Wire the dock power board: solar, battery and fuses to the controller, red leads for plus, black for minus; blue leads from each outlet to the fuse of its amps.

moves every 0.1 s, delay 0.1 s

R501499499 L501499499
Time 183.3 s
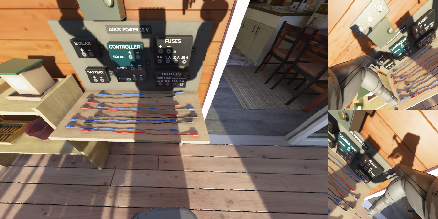C546 R529505356500600500495500600081t513490603i518589604m503590605r489590602l476588586e568488273 L420504334500600500506500400081t513510603i518411604m503410605r489410602l476412586e405493245

R501498499 L501497499
R501493499e499494501 L501492499e500493501
R501485498e500486501 L501485499e500485501
R501476498e500477501 L501476498e500477501
R501468498e498473502 L501469498e501472502
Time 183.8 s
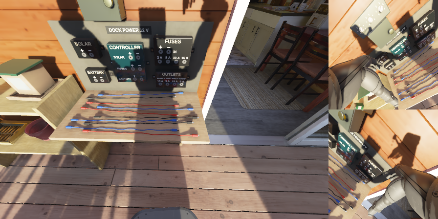C546 R529505356500600500495500600081t513490603i518589604m503590605r489590602l476588586e568488273 L420504334500600500506500400081t513510603i518411604m503410605r489410602l476412586e405493245

R500465499e497471502 L501465498e503469503
R500464499e497471503 L501464499e503469503
R500467499e498471502 L501466499e502469502
R501469499e499471501 L501468499e501470502
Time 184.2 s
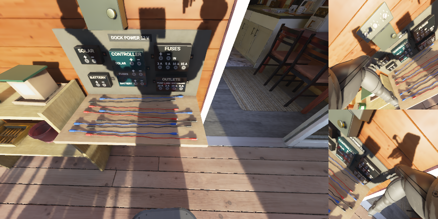C546 R529503356500600500495500600081t513490603i518589604m503590605r489590602l476588586e567487273 L420502334500600500506500400081t513510603i518411604m503410605r489410602l476412586e406491245

R501470499e499471501 L501469499e500470501
R501470499e500470501 L501470499e500470501
R501469499e500470501 L500470499e500470501
R501470499e500470501 L500470499e500470501
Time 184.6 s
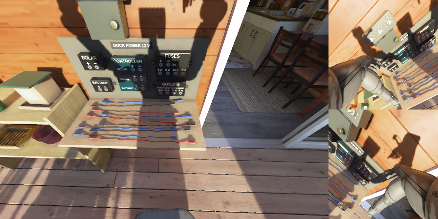C546 R529503356500600500495500600081t513490603i518589604m503590605r489590602l476588586e567488273 L420502334500600500506500400081t513510603i518411604m503410605r489410602l476412586e406492245

R501470499e500470501 L500469498e500470501
R501470498e500470501 L501469498e500470501
R501472498e501470500 L501471498e499470500
R501477498e503471499 L501477499e498473499
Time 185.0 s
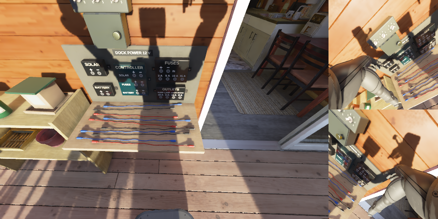C546 R529503356500600500495500600081t513490603i518589604m503590605r489590602l476588586e567488273 L420502334500600500506500400081t513510603i518411604m503410605r489410602l476412586e406492245

R501485499e502480500 L501485499
hold
hold
hold
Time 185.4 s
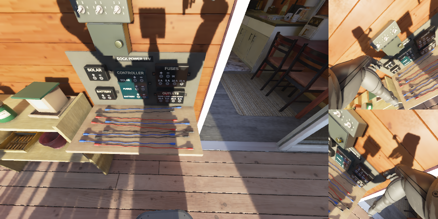C546 R529505356500600500495500600081t513490603i518589604m503590605r489590602l476588586e568488273 L420504334500600500506500400081t513510603i518411604m503410605r489410602l476412586e405493245

hold
hold
hold
B504504499
B512512496
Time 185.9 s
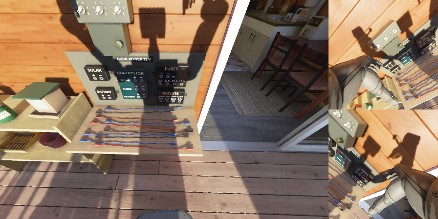C546 R529505356500600500495500600081t513490603i518589604m503590605r489590602l476588586e568488273 L420504334500600500506500400081t513510603i518411604m503410605r489410602l476412586e405493245

B522523493
B532532490
B539540488
B544544486
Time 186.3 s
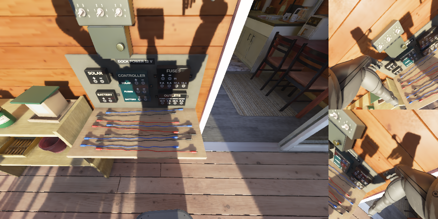C545 R529505356500600500495500600081t513490603i518589604m503590605r489590602l476588586e566489275 L420504334500600500506500400081t513510603i518411604m503410605r489410602l476412586e403493246

B545546486
B544544486
B540541487
B535534489
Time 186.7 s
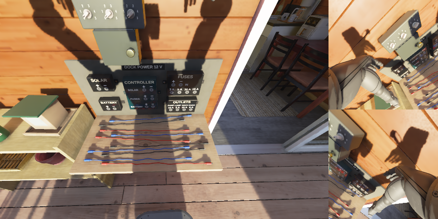C546 R529505356500600500495500600081t513490603i518589604m503590605r489590602l476588586e569488272 L420504334501600500506500400081t513510603i518411604m503410605r489410602l476412586e406493244

B526526492
B516516495
hold
hold
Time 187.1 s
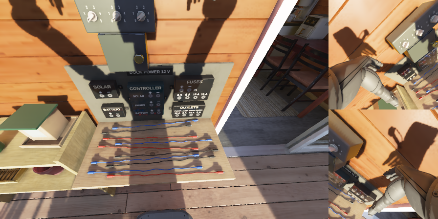C546 R529505355500600500495500600081t513490603i518589604m503590605r489590602l476588586e570488271 L421505333501600499506499400081t513510603i518411604m503410605r489410602l476412586e407492243

hold
hold
hold
hold
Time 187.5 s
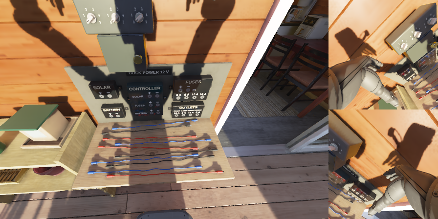C545 R529505356500600500495500600081t513490603i518589604m503590605r489590602l476588586e567489274 L420504334500600500506500400081t513510603i518411604m503410605r489410602l476412586e404493246

hold
hold
hold
hold
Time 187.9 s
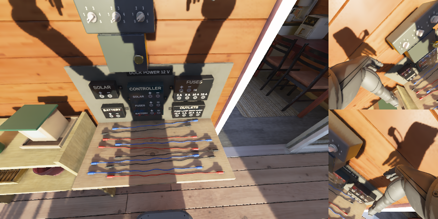C546 R529505356500600500495500600081t513490603i518589604m503590605r489590602l476588586e568488273 L420504334500600500506500400081t513510603i518411604m503410605r489410602l476412586e405493244

hold
hold
hold
hold
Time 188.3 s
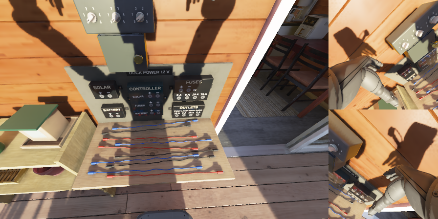C546 R529505356500600500495500600081t513490603i518589604m503590605r489590602l476588586e568488273 L420504334500600500506500400081t513510603i518411604m503410605r489410602l476412586e405493245

hold
Li499500500m500508500r500503501
Li497500500m500529494r500520500l501510505
Li496500500m501546476r501549484l504536503
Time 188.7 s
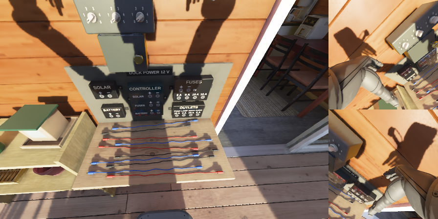C546 R529505356500600500495500600081t513490603i518589604m503590605r489590602l476588586e568488273 L420504334500600500506500400081t513510603i518411604m503412605r489410602l476412586e405493245

Li496500500m502541464r502550462l506553484
Lm503522468r502532458l504542461
Ll502517465
Lm500502494l500501481
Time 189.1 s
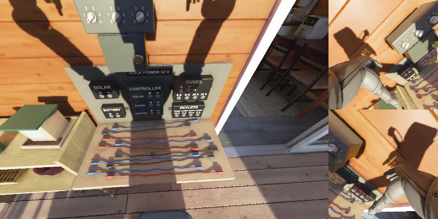C546 R529505356500600500495500600081t513490603i518589604m503590605r489590602l476588586e568488273 L420504334500600500506500400061t513510603i513412604m505462571r491466569l482466571e405493245

Lm500501495r500500495l500499494
Lr500499496l500500496
Ri499500500m500492500r500497501
Ri497500500m500471494r500480500l501490505
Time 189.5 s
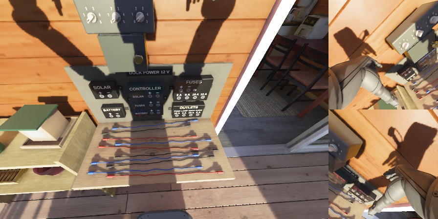C546 R529505356500600500495500600081t513490603i518589604m503590605r489590602l476588586e568488273 L420504334500600500506500400060t513511603i513412604m505464563r492467557l482467551e405493245

Ri496500500m501454476r501451484l504464503
Ri496500500m502459464r502450462l506447484
Rm502478468r502469457l505459461
Rr501491473l502483463
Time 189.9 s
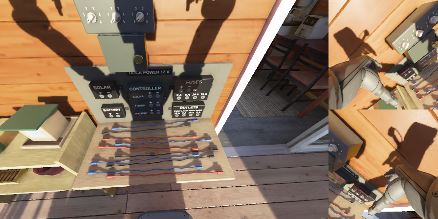C546 R529505356500600500495500600064t513490603i514589604m504543583r490542586l480550588e568488273 L420504334500600500506500400060t513511603i513412604m505464562r492466556l482467550e405493245

Rm500498494l501498482
Rm500499495l500501494
R501500499t500503501i500492501r500501496 L501500499t500496501i500504501
R502503498500499500500t500509501i500486501 L500503498501499500500t500491501i500510501
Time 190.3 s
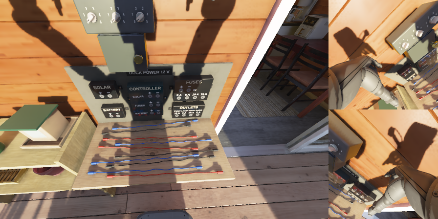C546 R529505356500600500495500600061t513489603i513589604m505536565r491533559l482532552e568488273 L420504334500600500506500400060t513511603i513412604m505464562r492466556l482467550e405493245

R503507497501498500500t500511501i500485501l500500499e510504502 L499507497502498500500t500488501i500512501
R505515495501496500500t500512500i500487500e520506502 L496515495504497500500t500487500i500509499
R508523494502495500500t500511500i500487500e531510502 L494524492506495499500t500488500i500509499
R512535492502492499500t500512500i500488500e542516503 L491535490509493499500t500488500i500510500
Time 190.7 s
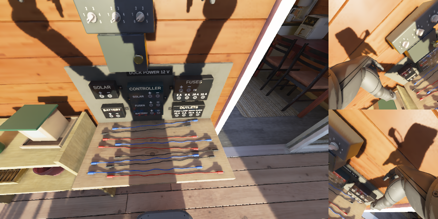C546 R529507356500600500493500600041t513501605i513572605m505536562r491534556l482533550e571489273 L420506333500600501507501400041t513498605i513426606m505464562r492466556l482467550e404493243

R515545490503490499500t500512500i500489500e550522504 L488546487511490498500t500487500i500512500
R517555488503487498500t500510500i500495500e556530505 L485556485513488498500t500489500i500512500
R519561487504485498500t500509500i500496500e558537505 L484564483515487497500t500491500i500505500
R520566486504484498500t500500499i500496500e558544505 L483569482516487497500t500498500i500504500
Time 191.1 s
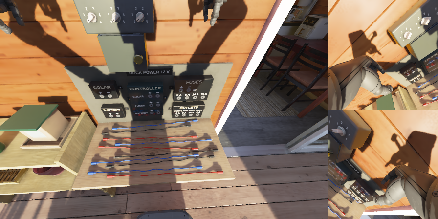C546 R533519354502600503484497599020t513515605i513559605m505536562r491534556l482533550e584495273 L416518331501599512517511402019t513483605i513439605m505464562r492466556l482467550e396498234

R521568485505483498500t501515496i503480494m500500499r500500498l500500499 L483572481517486497500t500497500
R522570484505483498500t500502500i500499500m500501500r500499500l501500500 L484574480517486497500t500494498i501508498
R522571484504483498500t500502501i499505501e547551497 L485574481517486498500t499500500i500501500
R522571484504483498500t499497502m500500501r500500501 L487574482516488498500t500501500
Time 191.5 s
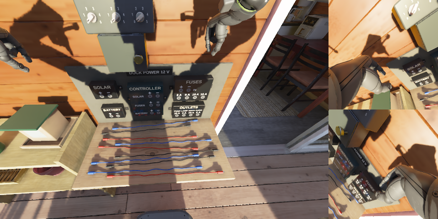C546 R539539350503600508467493594004t513525603i515547603m505536561r491534555l482533550e602507274 L410540326501596529532527409011t513478604i513444605m505464562r492466556l482467550e387509222

R521571485504484498500 L490574485514490499500t500502501
R520571486504485498500 L495573490511493500500
R517571487504487498500 L500572495508496502500
R513572488504490498500 L507571501503501504500
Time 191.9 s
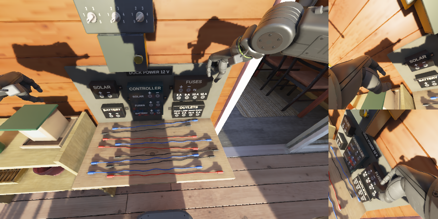C546 R546561346504599514451490587012t513522605i513556605m505536563r492534556l483533550e614523272 L405562323498590543542540419013t513479605i513443605m506464562r492466556l482467550e380523218

R508572490504494498500e517543498 L513571506499505507500
R502573492504499498500e510539505 L518571510495509509500
R497572494504504498500 L522571513493511510500
R491573496504508498500 L524571515491513510500
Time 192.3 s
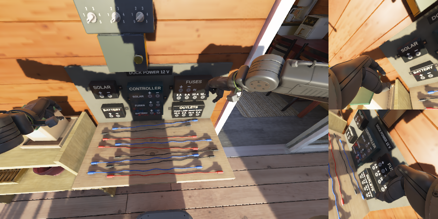C546 R549583344505598518444487582012t513522605i513556605m505536563r492534556l483533550e620536271 L408584324495589545538543418012t513478605i513443605m506464562r492466556l482467550e373538227

R487572497504511498500 L525571516490514511500
R484572499504513498500 L526571516490514511500
R482572500504514499500e475531541 L526571517490515511500
R482572500505515499500e471536542 L527570517490515511500
